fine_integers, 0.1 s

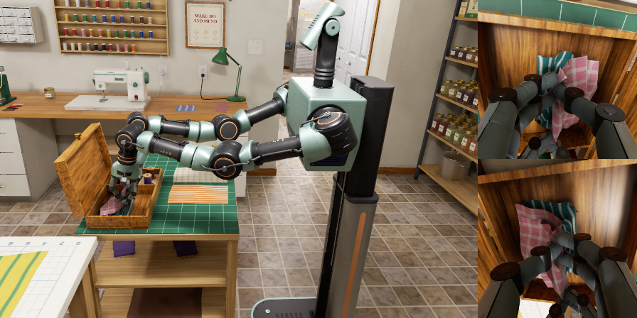R 713 -46 944, 20 10 -97, -98 7 -19, 0, tips 0 -5 147, 12 7 148, -12 7 147. L 711 47 943, 20 -9 -98, 98 7 19, 0, tips 0 4 146, 12 -7 148, -12 -6 147. Base. Camera 411 1182 1582, -7 -92 -40, -100 6 3
71300,-4591,94431,-20002,21307,-961,0,0,-457,14660,1151,742,14775,-1151,657,14725,71092,4685,94323,20083,21382,1110,0,0,424,14592,1151,-695,14778,-1152,-625,14720,0,0,0

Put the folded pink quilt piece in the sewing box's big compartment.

70160,-4660,93193,-20209,21579,-518,0,0,1170,13831,1152,-608,14137,-1151,-654,14154,70056,4673,93086,20302,21631,847,0,0,-1071,13846,1151,646,14187,-1152,562,14158,-6,-5,-1
